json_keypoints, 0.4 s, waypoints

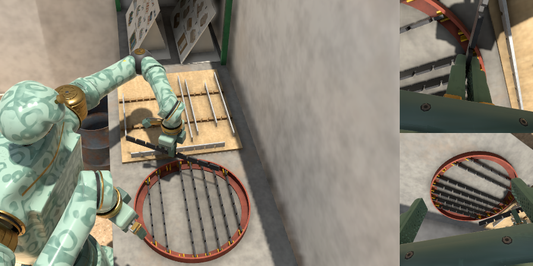R 370 -129 311, 10 26 -96, -89 45 3, 110. L 396 278 99, 0 0 -100, 21 98 0, 5. Base. Camera 612 -595 1176, -9 67 -74, 98 17 3
{"right": {"points": [358.5, -160.1, 426.7, 428.1, -158.2, 309.3, 312.0, -99.8, 313.5]}, "left": {"points": [396.2, 277.3, 219.5, 398.3, 289.8, 99.5, 393.2, 265.5, 99.5]}, "base": [0.0, 0.0, 0.000]}

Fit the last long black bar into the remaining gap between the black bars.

{"right": {"points": [358.3, -160.4, 426.5, 427.7, -158.3, 309.0, 311.7, -99.9, 313.4]}, "left": {"points": [429.4, 205.1, 219.8, 435.5, 212.8, 99.8, 423.1, 197.1, 99.8]}, "base": [-0.2, 0.0, 0.000]}
